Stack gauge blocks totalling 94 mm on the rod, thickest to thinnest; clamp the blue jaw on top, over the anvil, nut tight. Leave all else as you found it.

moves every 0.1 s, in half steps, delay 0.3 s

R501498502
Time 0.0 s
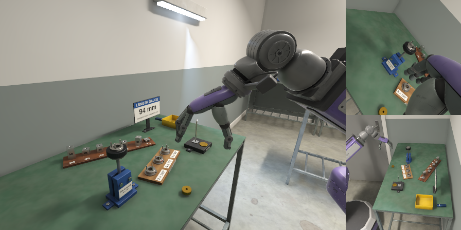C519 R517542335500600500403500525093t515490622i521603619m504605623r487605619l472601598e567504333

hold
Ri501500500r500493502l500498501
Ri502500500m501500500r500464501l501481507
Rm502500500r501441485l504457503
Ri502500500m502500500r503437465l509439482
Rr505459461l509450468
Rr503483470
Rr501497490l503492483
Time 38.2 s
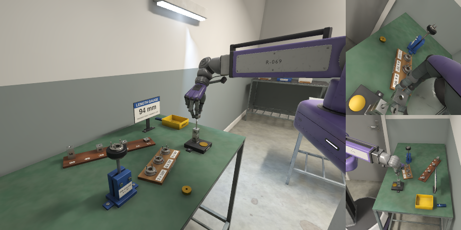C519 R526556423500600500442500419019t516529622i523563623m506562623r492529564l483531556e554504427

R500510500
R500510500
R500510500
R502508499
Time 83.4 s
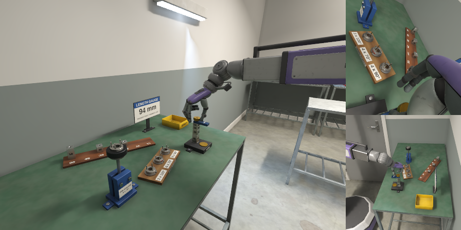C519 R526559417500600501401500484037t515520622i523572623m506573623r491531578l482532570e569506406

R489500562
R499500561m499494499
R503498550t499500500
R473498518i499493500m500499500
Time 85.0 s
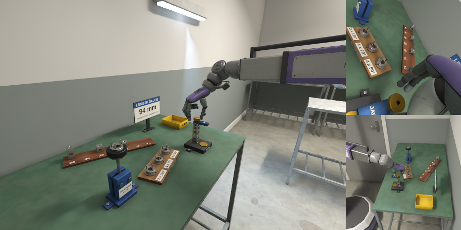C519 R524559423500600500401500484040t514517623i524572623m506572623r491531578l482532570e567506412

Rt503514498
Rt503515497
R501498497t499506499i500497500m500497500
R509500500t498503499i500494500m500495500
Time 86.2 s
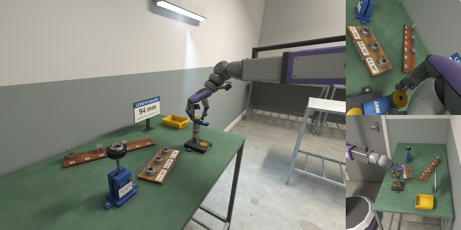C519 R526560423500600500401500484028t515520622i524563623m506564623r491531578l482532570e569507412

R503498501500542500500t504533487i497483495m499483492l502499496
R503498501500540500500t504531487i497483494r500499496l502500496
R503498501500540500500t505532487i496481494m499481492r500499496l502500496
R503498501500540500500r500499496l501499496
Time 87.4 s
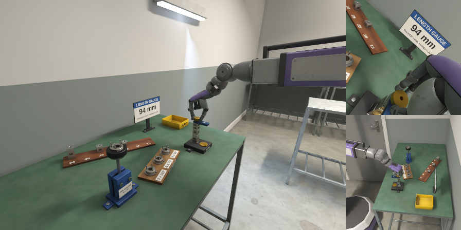C519 R526560423500600499419500559020t515526622i524561623m504561623r492528568l483530559e569506393

R504498498500540500500
R504498498499542498500
R504498498499542498500r500501497
R504498498501542497500
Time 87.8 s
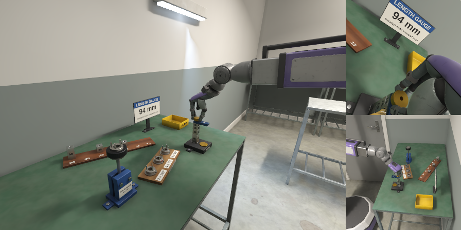C519 R526560423499600500443500582020t514526622i524561623m504561623r492528565l483531557e564506386

R504498498502540499500
R504498498500540500500
R504498498499540498500
R504498498499542498500
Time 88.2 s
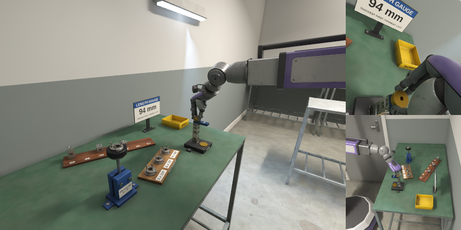C519 R526560424500600500469500595020t514526622i524560622m504562623r492529564l483531557e558507383

R504498498499542498500
R504498496500540500500
R503498496500540500500
R503498496499542498500
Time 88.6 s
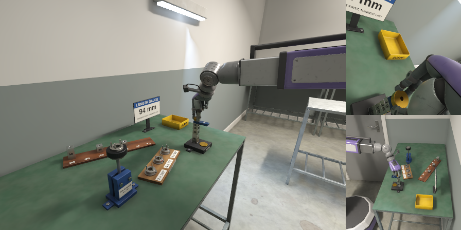C519 R526560424500600500494500600020t513526622i524560622m504562623r492529564l483531557e553507382

R503498496497542499500
R504498496497540499500
R504498496499540498500
R503498496499542498500
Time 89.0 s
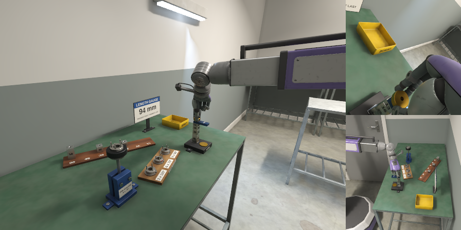C519 R526560424500600501527500596020t512526622i524560622m504562623r492529564l483531557e543507383

R503498496499542498500t509533486l501500500
R504498494497542499500
R504498494498540501500
R502498495498540501500t511533486m501480490
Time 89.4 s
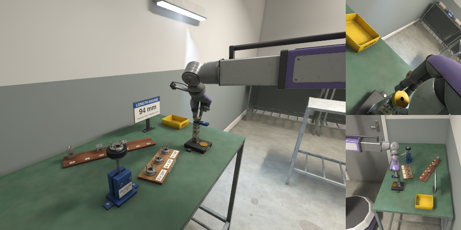C519 R527560424500600501550500587020t511526621i524560622m504562623r492529564l483531557e538507385

R502498495497542499500
R502498495497542499500
R500498496497538499500
R499498494497528499500t515533485i496482494
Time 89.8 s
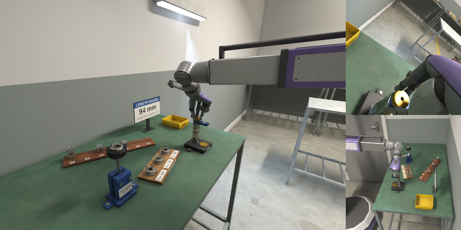C519 R527560424499600501575500566020t510526621i524560622m510563624r492529564l483531556e530507390

R499498494497520499500
R499498494498514501500t517533485m493477489
R500498496498514501500t518533485
R500498496498514501500
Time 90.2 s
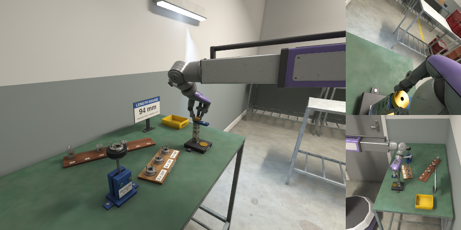C519 R527560424500600501588500547020t508527621i526559622m512564624r492529564l483531556e525507394

R500498496497516499500t519534484m493476488
R498498496498516501500
R498498496498514501500t520535483m494476487
R498498496498514501500
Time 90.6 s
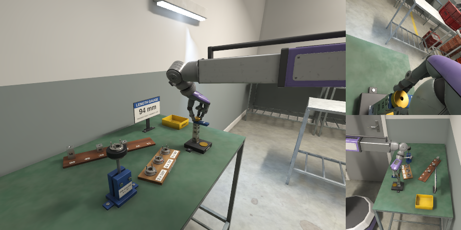C519 R527560424500600501592500538020t509526621i526559622m512564624r492529564l483531556e524507396

R499498494497514499500
R500498491500494500500t493521490i496489496m500481491
Rt490507497i497490496
hold
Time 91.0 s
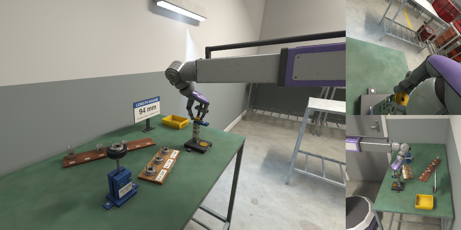C519 R528560425500600501596500529000t529546614i524553621m504561622r492529564l483531556e523507399

hold
hold
R491496482t492503498i499492497m499488494r499500500l500500502
R488494477t490490504i500504501m500500498r499500503
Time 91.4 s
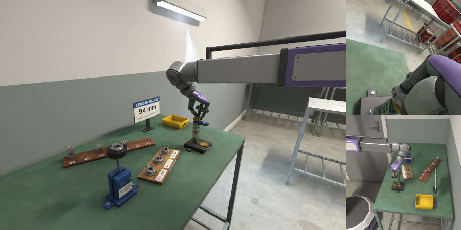C519 R528560425500600502595499532000t529549614i523554621m506559622r492529564l483531556e524507398

R488496477t488476507i501514502m500513500r499501510l500499509
R492496479t491467510i501516502m501513500r500501507l500501512
R495486482t488461510i500515501m500515500r500501505
R497476486t486458509i500513500m500509500r500501503
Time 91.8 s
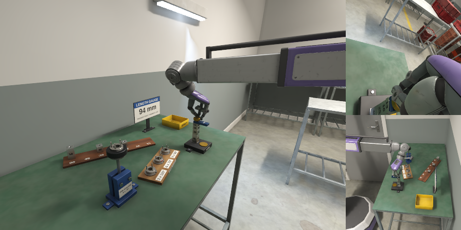C519 R527559424500600502595499532000t530550612i524561623m506565623r492529567l483531559e523507397

R496456488t483457506i499507499m500504500r499501503l500501504
R499436498t490488500r499501503
R503424501t497506500r500501503
R503428501498500501500t500512500
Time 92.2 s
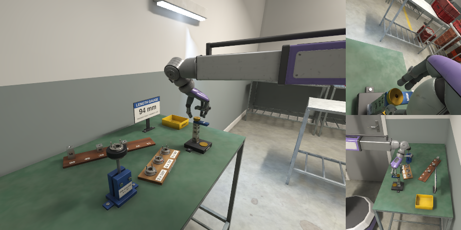C519 R526556422500600502595500532048t519515622i524577623m506579623r492531575l482532568e523504395

R503456501t502509500
R503482501
hold
hold
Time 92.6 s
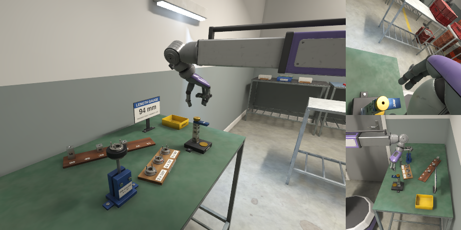C519 R526541422499600501595500532048t514515622i523579623m506579623r492532578l482532570e523491396

R501514502500486500500t500498500i500499500m500498500
R501528502500468500500t500502500i500496500m500497500
R504536503500454500500m500497500
R504536503499446498500t500504500
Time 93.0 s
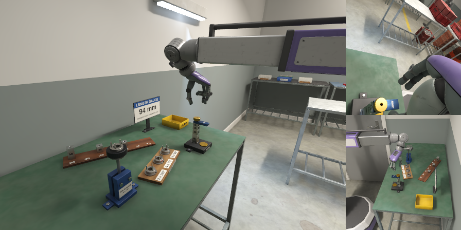C519 R526541422499600501594500533047t515517622i523579623m506579623r492532578l482532570e523491396

R504534503500442500500t500502500m500499500r500499499
R503534501500440500500t501509498i500495500m500494499r500499497l501500498
R503534501500450500500t500501500i501500500m500499500r499500500l500500501
R502534499500462500500t500505499i500498500m500497499r500500499l501500500
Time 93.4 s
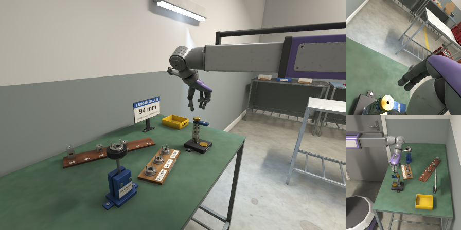C519 R527549423500600500574500567041t515519622i523575623m506575623r492532578l482532570e530498389

R502534499501478502500t500497501i500503501m500503501r500500501l500501502
R502530499i500502500
R500518500
R502506499500500500500t500498500m500501500
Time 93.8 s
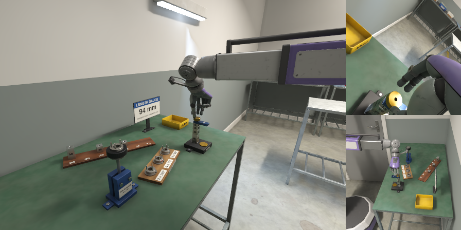C519 R527556423501600500553500585034t515523621i524573623m506572622r491531578l482532570e536503385

hold
hold
R504498503t500502500m500498500
R504500503t500505500i500497500m500495500
Rm500495500
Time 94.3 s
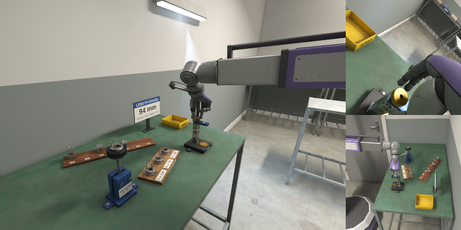C519 R527559423500600500551500586040t515520622i524575623m506575623r492531578l482533571e537507384

R501500502t500504500i500496500m500495500
Rt500504500i500497500m500495500
R503500501500502500500t500501500i500497500m500495500
R502498499500512500500t500499500i500497500m500495500
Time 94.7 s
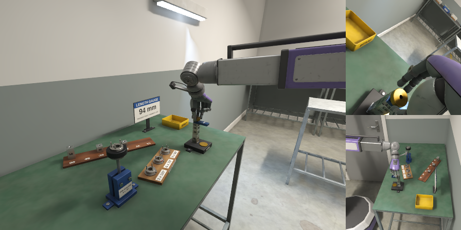C519 R527560423500600500552500586031t515524622i524572623m506570623r492531578l482533571e537507385

R502498499500522500500i500497500m500495500
R502498499500528500500i500497500m500499500
R502500499500530500500i500497500
R502500499500530500500i500497500
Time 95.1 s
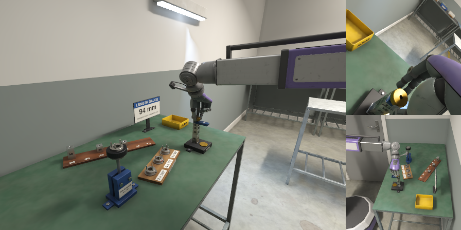C519 R527560423500600500556500583028t515524622i524569623m506566623r492531578l482533571e537507385

R502498499500528500500i500497500
R502498499500528500500i500497500
R502498499499528498500t501506499i500499500m500496499
R502498499499528498500t502519494i499492498m499490496r500499496l501499497
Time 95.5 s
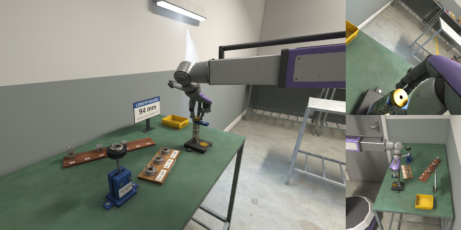C519 R527560423500600500574500567027t515524622i524565623m506565623r492531578l482533571e531507389

R502498499500528500500t503530489i498487496m499484493
R503498501500530500500t503523492i498489497m499487495r500499496l502499496
R503498501500530500500t504525491i497487497m500486494r500499496l502500496
R502498499498530501500t506528488i497487496m499484493r500499496l502500496
